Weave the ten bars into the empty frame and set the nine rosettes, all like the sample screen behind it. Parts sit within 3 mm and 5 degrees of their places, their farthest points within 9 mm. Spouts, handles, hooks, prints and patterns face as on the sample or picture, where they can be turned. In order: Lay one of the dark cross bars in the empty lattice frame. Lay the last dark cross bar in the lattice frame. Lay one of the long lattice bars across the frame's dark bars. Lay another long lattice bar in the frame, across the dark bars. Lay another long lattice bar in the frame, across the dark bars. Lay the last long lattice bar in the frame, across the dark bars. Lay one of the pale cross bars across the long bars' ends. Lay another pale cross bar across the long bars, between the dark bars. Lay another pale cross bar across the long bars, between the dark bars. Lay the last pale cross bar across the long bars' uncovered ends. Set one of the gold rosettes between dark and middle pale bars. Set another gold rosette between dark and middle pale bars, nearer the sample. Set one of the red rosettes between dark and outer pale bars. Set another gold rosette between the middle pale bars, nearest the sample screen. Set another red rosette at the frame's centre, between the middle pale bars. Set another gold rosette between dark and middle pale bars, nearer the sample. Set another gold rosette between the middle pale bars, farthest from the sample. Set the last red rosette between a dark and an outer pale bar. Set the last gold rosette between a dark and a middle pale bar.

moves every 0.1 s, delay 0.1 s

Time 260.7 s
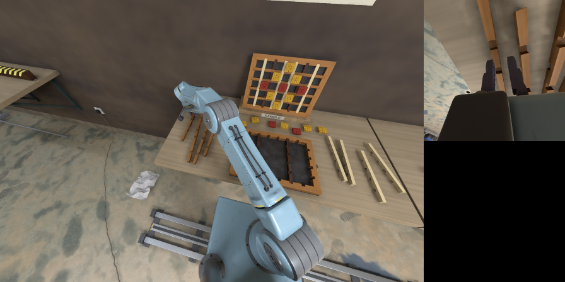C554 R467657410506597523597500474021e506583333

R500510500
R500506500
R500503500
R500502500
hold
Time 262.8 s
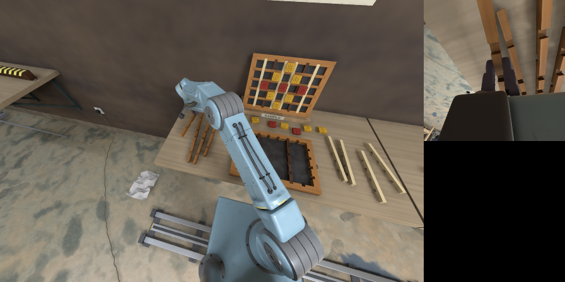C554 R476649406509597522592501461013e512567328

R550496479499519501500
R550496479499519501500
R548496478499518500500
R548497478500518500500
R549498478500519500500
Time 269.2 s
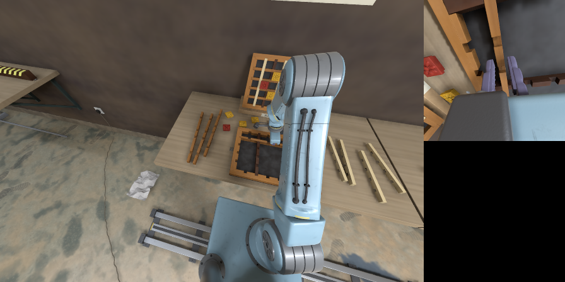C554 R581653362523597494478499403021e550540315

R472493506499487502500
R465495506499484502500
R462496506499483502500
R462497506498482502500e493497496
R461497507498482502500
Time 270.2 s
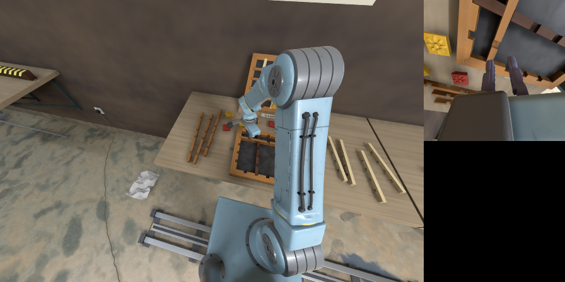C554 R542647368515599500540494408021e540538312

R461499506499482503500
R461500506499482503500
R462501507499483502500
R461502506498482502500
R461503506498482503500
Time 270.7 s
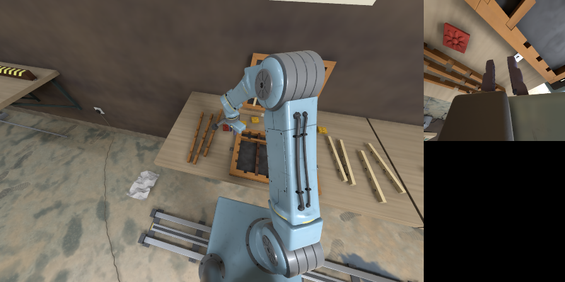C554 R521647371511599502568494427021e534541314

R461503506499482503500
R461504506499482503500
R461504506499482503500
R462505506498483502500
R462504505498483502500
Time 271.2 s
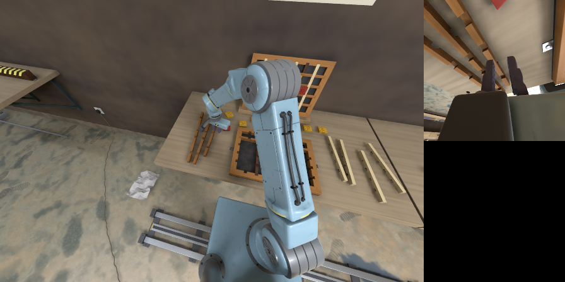C554 R499649374504600502589497455021e528547319

R464504505499484503500
R469503505499486503500
R476503504499489502500
R483502502500492501500
R489501502500495500500e499506505
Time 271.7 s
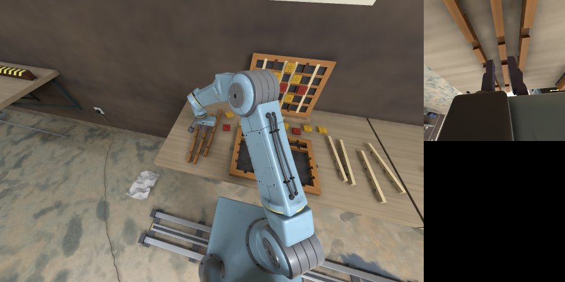C554 R483651376500600500598500479021e524553323

R494500501500497500500e501504504
Re500501501
hold
hold
hold
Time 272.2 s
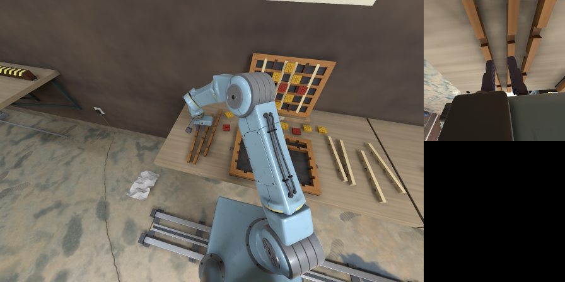C554 R480651377500600500599500484021e523555324

R500500500
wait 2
R495504500
R490508501
R486515501
R485519501
R490519500
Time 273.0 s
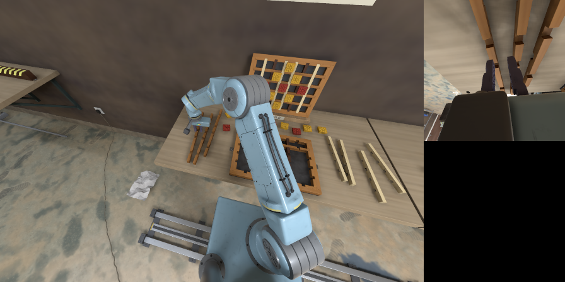C554 R475656377500600500599500484021e518560326

R497515501
R500510500
R499505500
R500503500
hold
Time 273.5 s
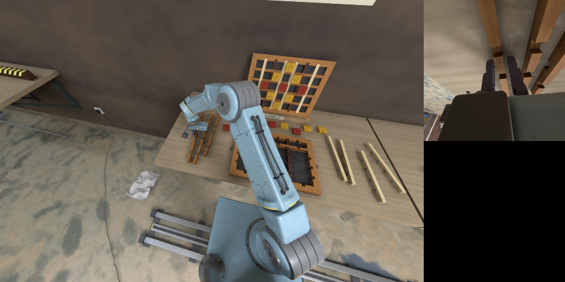C554 R473662377500600500599500484021e517563327

R500501500
R500500500500500500479
hold
R500500500
hold
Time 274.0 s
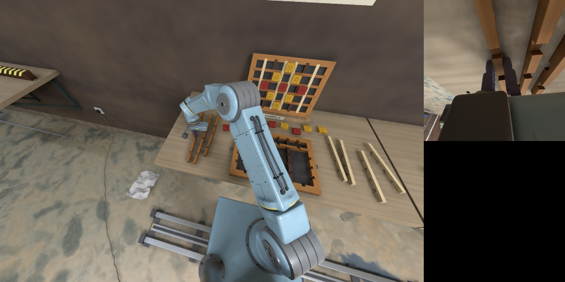C554 R474663377500600500599500484013e517563328

R500499500
R500494500
R500488500
R502477499500501500500
R506469498500503500500
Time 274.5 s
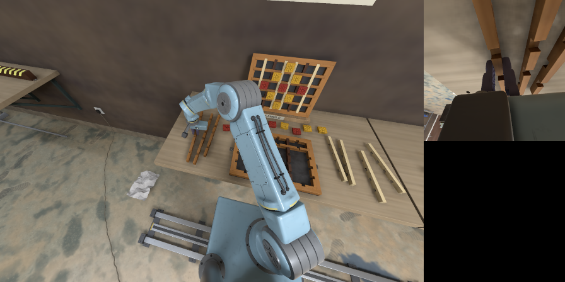C554 R474660377500600500599500484013e517561327

R515473495500507501500
R525483493500511501500
R534491491499515500500
R538494489499517500500
R541496489499518501500
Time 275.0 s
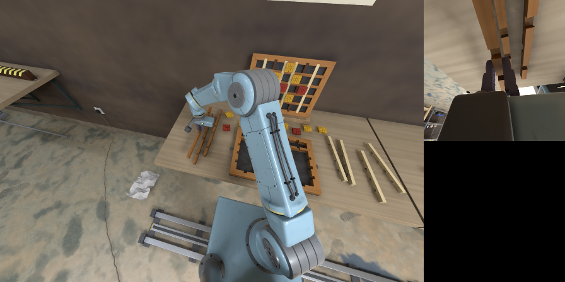C554 R484649374499600500595500468013e524550321

R541496489500518501500
R540497488500518500500
R541497488499519500500
R541497488499519500500
R541498489500518500500
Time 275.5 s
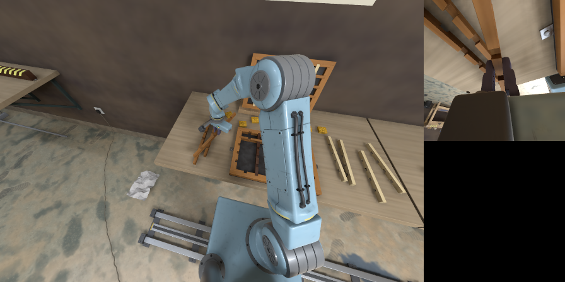C554 R509647367498600499575501434013e537539313

R541498488500518500500
R541499488499518501500
R540500489499518501500e521492492
R541500489500518500500
R541501488500518500500
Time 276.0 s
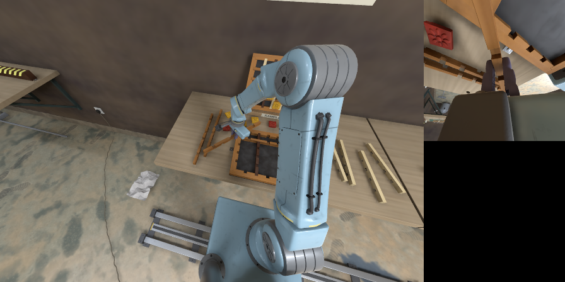C554 R531646361497600500548501412013e547534307

R540501488500518500500
R541502489499519500500
R541503488499519501500
R541503488500518501500
R540503489500518500500
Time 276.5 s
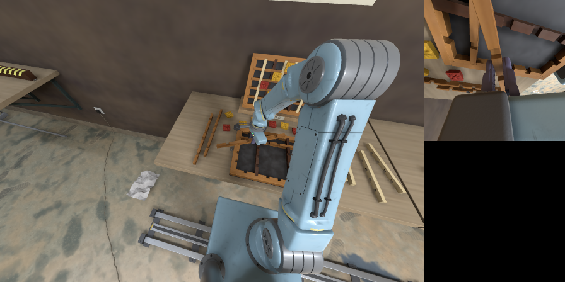C554 R552647355496600500518501402013e554532305

R540504489499518500500
R539504489499517500500
R534503490500515500500
R528503492500513500500
R519506495500509500500
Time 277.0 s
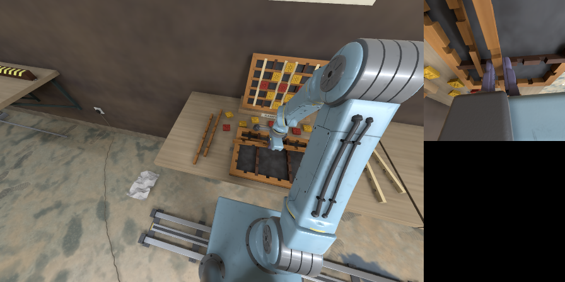C554 R573649350496600501485500401013e563531303

R512508497500505500500
R505507498
R502504499500501500500
R500502500
hold
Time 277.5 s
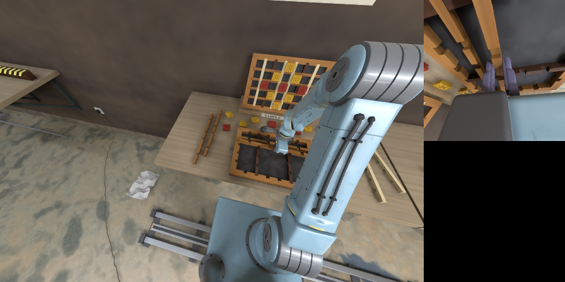C554 R579652348496600501475500403013e566533305

hold
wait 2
R500503501
R501506501499500501500
R501506501
R501504500
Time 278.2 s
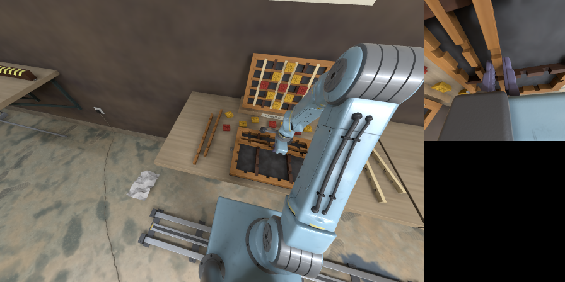C554 R579654348495600500475499403013e567534306

R501503499
R502503499
R501505500500500500500
R500508500
R500509500500500499500
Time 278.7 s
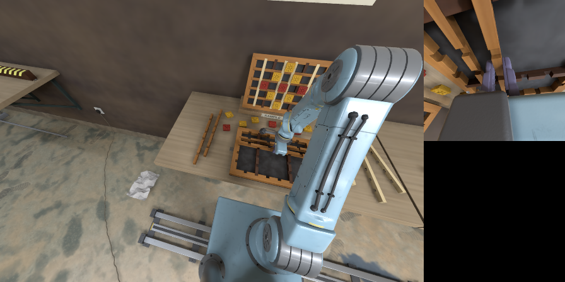C554 R580656348497600500475499403013e567535308

R500509500500500499500
R499510500499500498500
R499511500499500498500
R499511500
R499512500500500500500
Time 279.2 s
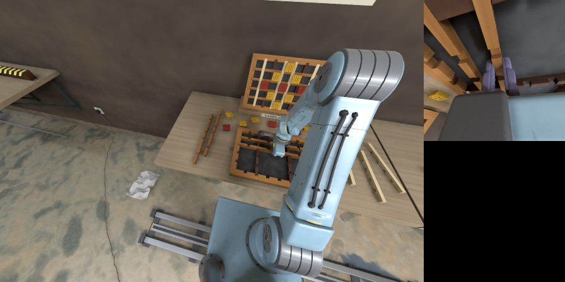C554 R580661348499600499475499403013e566538311

hold
hold
R499504500
R499501500
hold
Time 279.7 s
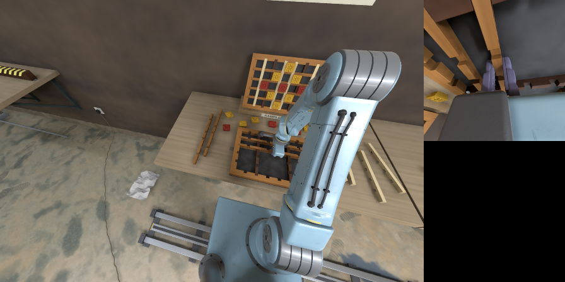C554 R580661348499600499475499403013e566538312

R499500500
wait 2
R499500500500500500510
R499500500500500500508
hold
R500500500
hold
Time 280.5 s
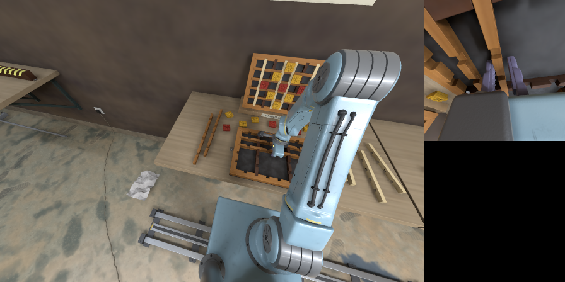C554 R579661348499600500475499403021e566538312

R501500502
R501496503
R500491501
R498484500500499500500e499490488
R496476501500498500500
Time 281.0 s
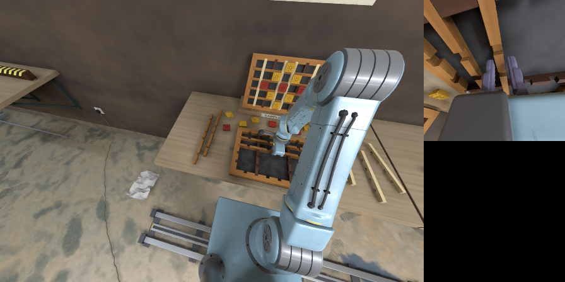C554 R579657349499600499476499403021e565536309

R491477503500495500500
R481486505500491500500
R474493508500487500500
R468496510500483500500
R464496510500482500500
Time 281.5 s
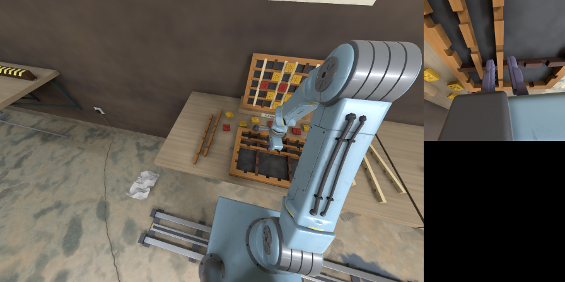C554 R570650351499600499492499400021e561532305

R463496510500482500500
R464497511500481500500
R464497511500481500500
R464498510500482500500
R464498510500482500500
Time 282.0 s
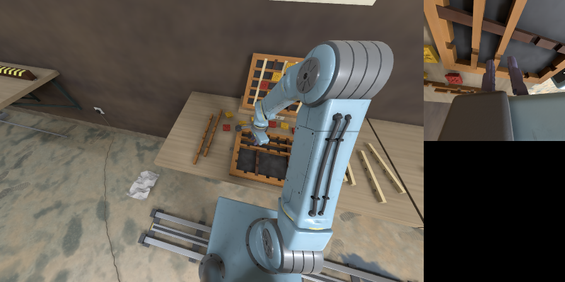C554 R548648358500600499531499405021e551533307

R464499511500482500500
R463500511501481500500
R463500510501481500500
R464501510500482500500
R464502510500482500500
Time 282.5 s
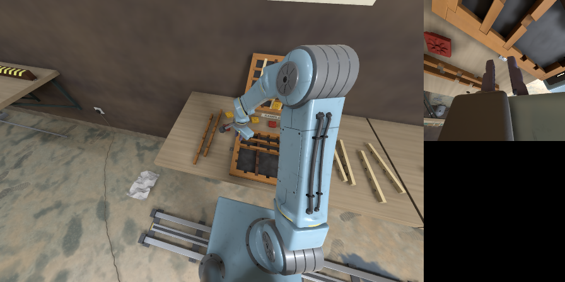C554 R528648363500600499562500422021e543536310

R464503510500481500500
R464503511500481500500
R464503511500482501500e490512512
R464504510500482501500e490512512
R464504510501482500500e487513512
